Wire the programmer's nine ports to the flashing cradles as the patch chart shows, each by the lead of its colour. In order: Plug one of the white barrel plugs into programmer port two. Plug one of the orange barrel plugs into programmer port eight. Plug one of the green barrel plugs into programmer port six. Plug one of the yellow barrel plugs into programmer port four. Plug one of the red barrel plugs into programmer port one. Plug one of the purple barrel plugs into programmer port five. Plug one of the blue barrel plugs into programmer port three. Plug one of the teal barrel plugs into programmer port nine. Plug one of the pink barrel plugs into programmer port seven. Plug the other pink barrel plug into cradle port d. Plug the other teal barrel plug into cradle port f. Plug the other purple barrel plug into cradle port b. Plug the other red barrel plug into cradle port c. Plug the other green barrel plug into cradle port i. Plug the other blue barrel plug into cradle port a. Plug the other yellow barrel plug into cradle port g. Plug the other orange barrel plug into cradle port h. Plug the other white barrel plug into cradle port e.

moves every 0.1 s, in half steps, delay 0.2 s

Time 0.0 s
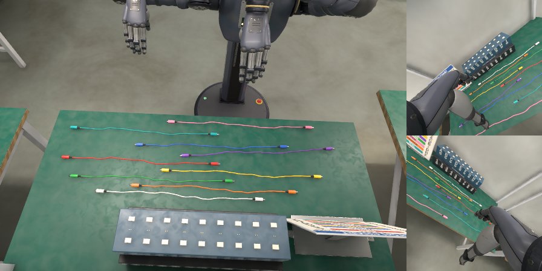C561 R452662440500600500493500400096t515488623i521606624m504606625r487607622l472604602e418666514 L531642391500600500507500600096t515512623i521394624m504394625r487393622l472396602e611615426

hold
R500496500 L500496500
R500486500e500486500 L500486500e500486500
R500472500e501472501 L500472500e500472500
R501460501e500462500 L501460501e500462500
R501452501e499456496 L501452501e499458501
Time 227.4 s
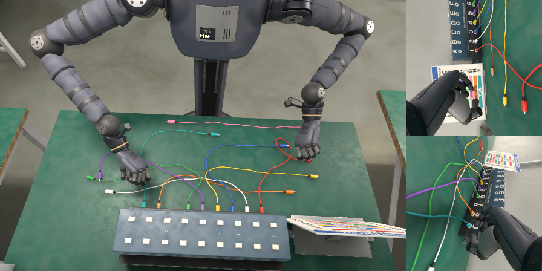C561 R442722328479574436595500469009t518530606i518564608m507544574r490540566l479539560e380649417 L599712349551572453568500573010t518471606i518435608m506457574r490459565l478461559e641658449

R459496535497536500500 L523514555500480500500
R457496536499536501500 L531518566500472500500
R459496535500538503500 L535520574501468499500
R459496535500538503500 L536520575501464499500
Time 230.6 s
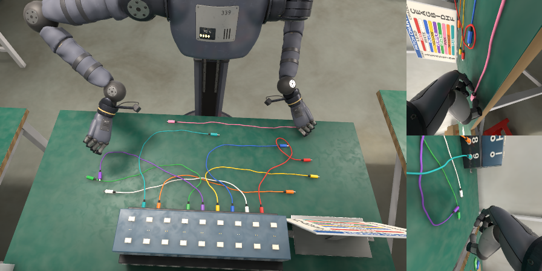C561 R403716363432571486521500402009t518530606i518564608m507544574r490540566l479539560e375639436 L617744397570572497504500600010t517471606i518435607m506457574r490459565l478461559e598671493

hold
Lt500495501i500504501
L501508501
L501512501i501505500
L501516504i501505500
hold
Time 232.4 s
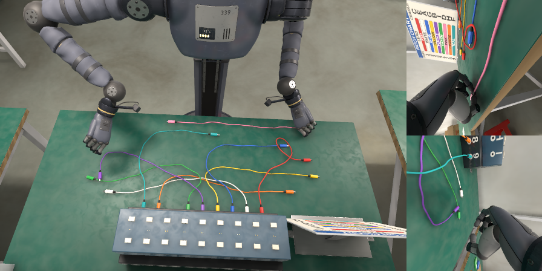C561 R402717363432572486521500402009t518530606i518564608m507544574r490540566l479539560e375639436 L617744396570572496504501600000t517464605i518439606m507457569r490459562l479460556e597672493

L501502501500500500500
L501506504501500501500i504520488m500500497r500499497l500499498
L501510507503500500500
L500506508
L498496507m500499498r500499498l500499498
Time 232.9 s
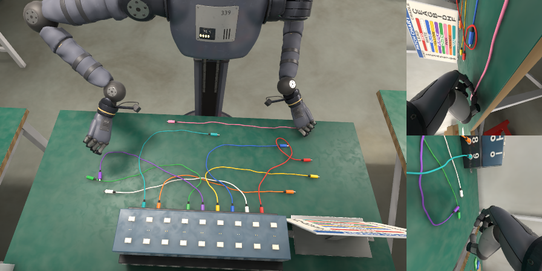C561 R403717363432572486521500402009t518530606i518564608m507544574r490540566l479539560e375639436 L617744396569572496505501600000t517464606i519440607m507457566r490458558l478460554e597671493

L496480501
L488462492501502499500m500499499r500499499
L468448483501504499500t502484490i503515491m500499499r500499499
L449444474501508499500t501489493i502511494m500499498r500499499l500499499
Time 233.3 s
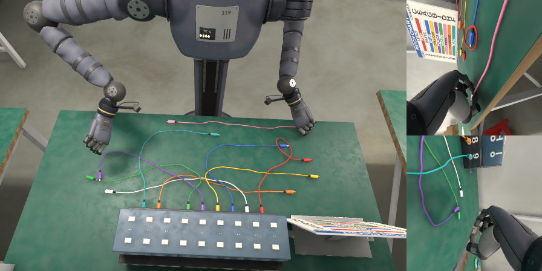C561 R403716363432571486521500402009t518530606i518564608m507544574r490540566l479539560e375639436 L616742397569572497504500600001t518464606i519441607m507456563r490458556l478458551e597671494

L431448463501516499500t501492495i502508496m500499499l500500499e509514486
L418458458500524500500e511520476
L411468454500528500500t500492495m500500501e507530469
L409476454501530499500t500490494i501510495l501500501
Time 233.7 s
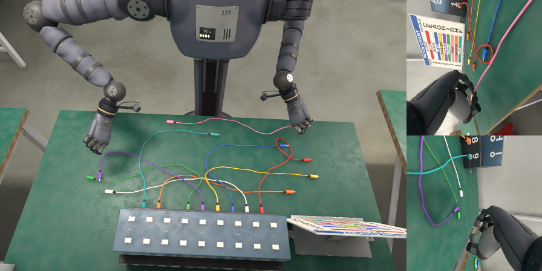C561 R403716363432571486521500402009t518530606i518564608m507544574r490540566l479539560e375639436 L606731392569572493511499599001t518464606i519441607m507455561r490457555l478457550e599671492

L407482452501532499500r500500501
L407486452501534499500t501487493i502512494
L407490452501536499500t502485491i503514492
L407492452503536500500t502483490i502516490
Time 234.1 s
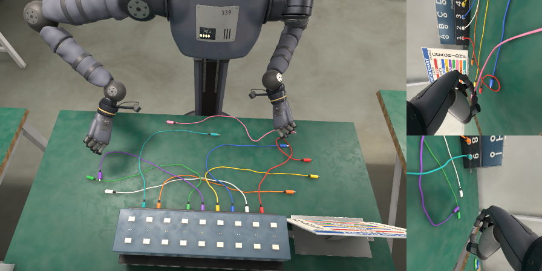C561 R403716363432571486521500402009t518530606i518564608m507544574r490540566l479539560e375639436 L587725381567571478533498594002t517464606i519441607m507455562r490457555l478458551e599679485

L409494454501538501500t503481488i504518488
L409494454501538501500t503479485i505520486
L409496454503538500500t503478485
L407498452503538500500
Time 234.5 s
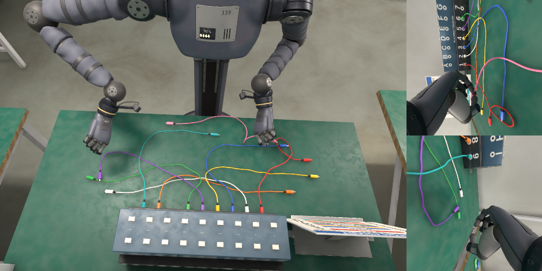C561 R403716363432571486521500402009t518530606i518564608m507544574r490540566l479539560e375639436 L566723370560571462557497582001t517464606i518441608m507455562r490457556l478458551e598689472

L407500452501538499500
L409500454501538501500
L409500454501538501500
L409502454503538500500
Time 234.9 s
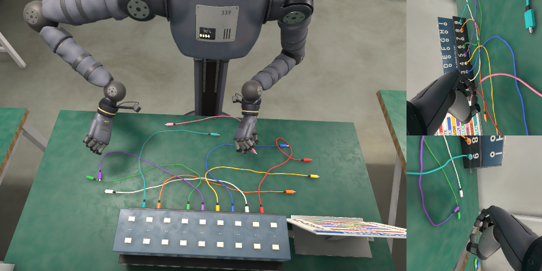C561 R403716363432571486521500402009t518530606i518564608m507544574r490540566l479539560e375639436 L546722359548571448577494564001t517464606i518441608m507455562r490457556l478458551e595697456

L407502452503538500500
L407502452503536500500
L407504452501534501500
L407506452501534501500
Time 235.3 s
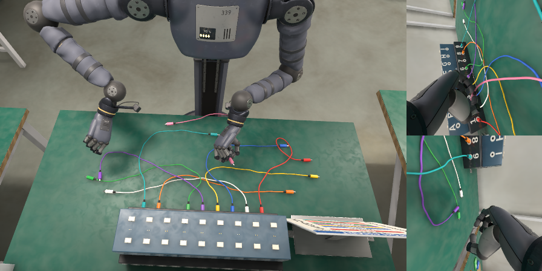C561 R403716363432571486521500402009t518530606i518564608m507544574r490540566l479539560e375639436 L526722348533571437592493540001t517464606i518441608m507455562r490457556l478458551e591701436

L407506452503534500500
L407506452503532500500
L407508452504528502500
L409510454503526503500
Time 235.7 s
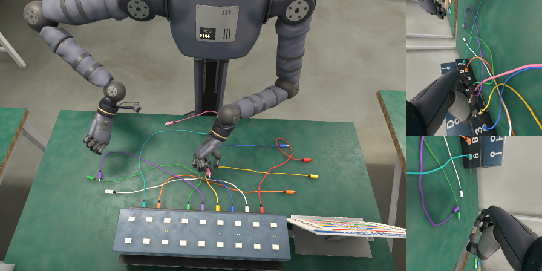C561 R403716363432571486521500402009t518530606i518564608m507544574r490540566l479539560e375639436 L505723338517571432598491515001t517464606i518441608m507455562r490457556l478458551e584701416

L417508457501520501500
L429508464501512501500
L447506475
L465504483
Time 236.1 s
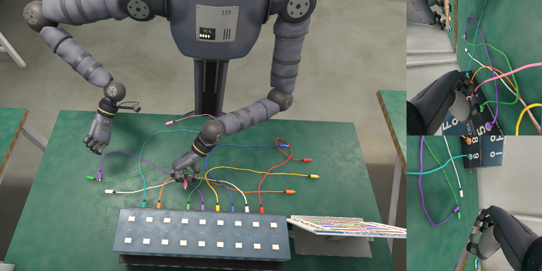C561 R403716363432571486521501402009t518530606i518564608m507544574r490540566l479539560e375639436 L485725328505572431600491497001t517464606i518441608m507455562r490457556l478458551e573697400

L483502491t503479485
Lt502483489i504516490r499500499l500500499
Lt501487492i502513493m500500499r499499498
Lt501490494i502510495
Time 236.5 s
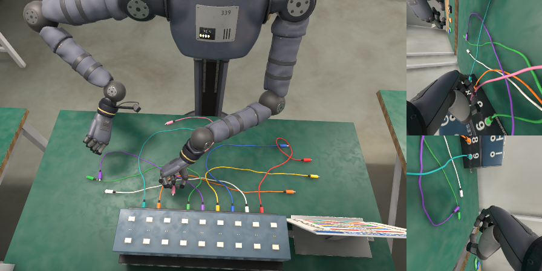C561 R403717363432572486521500402009t518530606i518564608m507544574r490540566l479539560e375639436 L477726323503572431599491495001t517464606i518441608m507455562r490457556l478458551e566695395

L501504499r500500499
L502514493r500501501
L502524487503500500500
L502532482504500502500
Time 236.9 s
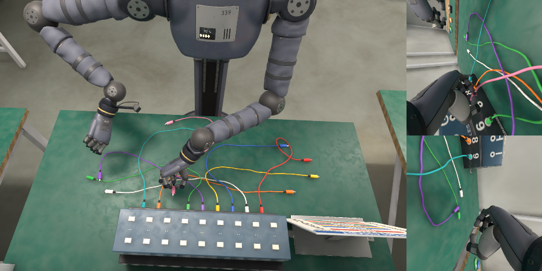C561 R403716363432571486521500402009t518530606i518564608m507544574r490540566l479539560e375639436 L477726323502572431599492495002t517464606i518441608m507455561r489456555l478458550e566695395

L501534477504500502500
L501526477503500500500
L499516482
L499510484
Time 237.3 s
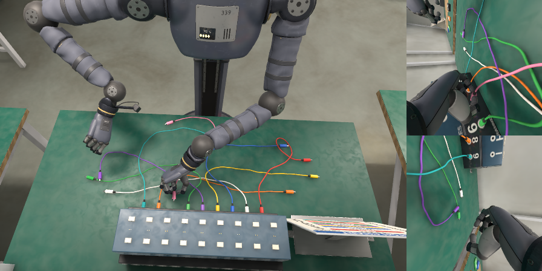C561 R403716363432571486521500402009t518530606i518564608m507544574r490540566l479539560e375639436 L477733320502574433600492495002t517464606i518441608m507455561r490457556l478458550e565694394

L499504484
L499500484
L499500487
L499500490
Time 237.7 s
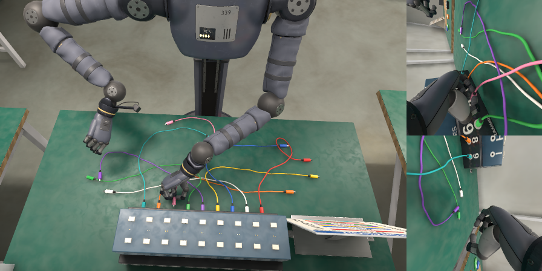C561 R403716363432571486521500402009t518530606i518564608m507544574r490540566l479539560e375639436 L477735316502574433600492494002t517464606i518441608m507455561r490457556l478458550e564693391

L499500490
L500498489
L502498490
L502498493
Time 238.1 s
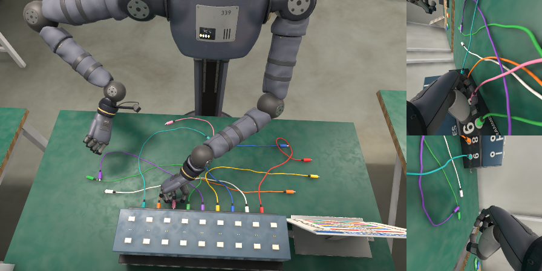C561 R403716363432571486521500402009t518530606i518564608m507544574r490540566l479539560e375639436 L477736313502574433600492494002t517464606i518441608m507455561r490457556l478458550e563692389

L502498490t501489493i502512493m500500501l501500501
L502500490t501486492i503514492
L502500490t501484491i503516490
Lt502482489i504517489
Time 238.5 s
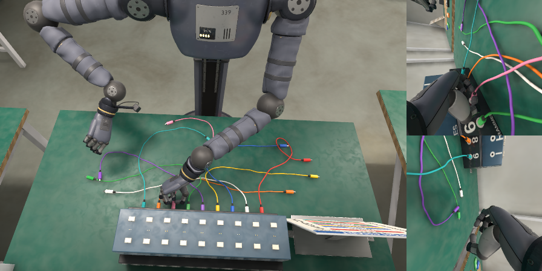C561 R403716363432571486521500402009t518530606i518564608m507544574r490540566l479539560e375639436 L477735312502574433600492494002t518464606i518441608m507455562r490457556l478458550e562691388

Lt502480487i505519487
Lt502479486i504520486
hold
hold
